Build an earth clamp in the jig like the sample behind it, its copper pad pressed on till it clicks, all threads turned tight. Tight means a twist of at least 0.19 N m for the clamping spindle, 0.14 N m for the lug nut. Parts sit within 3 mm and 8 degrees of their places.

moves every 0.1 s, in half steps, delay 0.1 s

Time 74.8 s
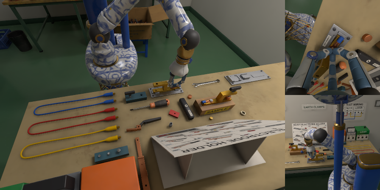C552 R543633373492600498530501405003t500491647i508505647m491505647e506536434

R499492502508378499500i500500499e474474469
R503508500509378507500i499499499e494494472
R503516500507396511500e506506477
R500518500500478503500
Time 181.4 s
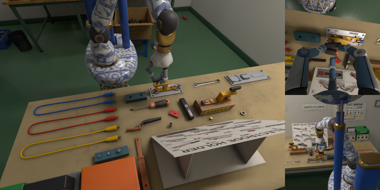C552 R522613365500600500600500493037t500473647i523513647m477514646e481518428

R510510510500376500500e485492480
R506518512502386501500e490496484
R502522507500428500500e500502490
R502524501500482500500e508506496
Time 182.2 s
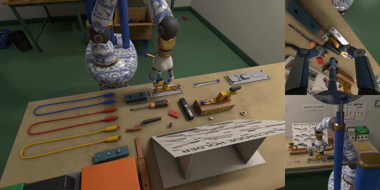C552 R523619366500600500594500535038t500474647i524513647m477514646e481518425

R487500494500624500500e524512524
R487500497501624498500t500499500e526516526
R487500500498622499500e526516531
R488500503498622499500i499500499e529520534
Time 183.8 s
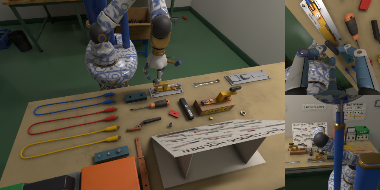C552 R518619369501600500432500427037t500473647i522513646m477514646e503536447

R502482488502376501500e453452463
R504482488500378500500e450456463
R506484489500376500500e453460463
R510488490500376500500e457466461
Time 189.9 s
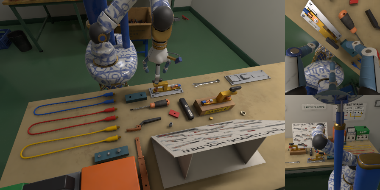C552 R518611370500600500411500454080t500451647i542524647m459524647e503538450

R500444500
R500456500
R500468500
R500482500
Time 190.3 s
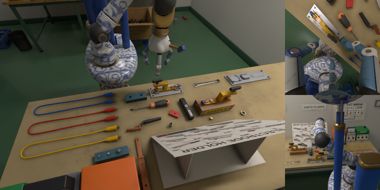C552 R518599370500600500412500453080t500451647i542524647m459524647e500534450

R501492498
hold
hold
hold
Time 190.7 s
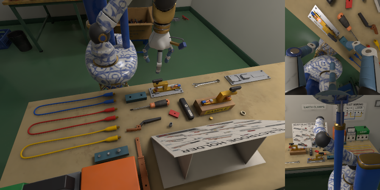C552 R519597370500600500412500453080t500451647i542524647m459524647e499534450

hold
hold
hold
hold
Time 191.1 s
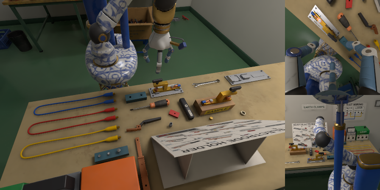C552 R519597370500600500412500453080t500451647i542524647m459524647e499534450

hold
hold
hold
hold
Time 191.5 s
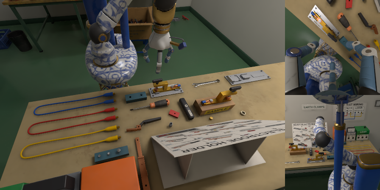C552 R519597370500600500412500453080t500451647i542524647m459524647e499534450

done
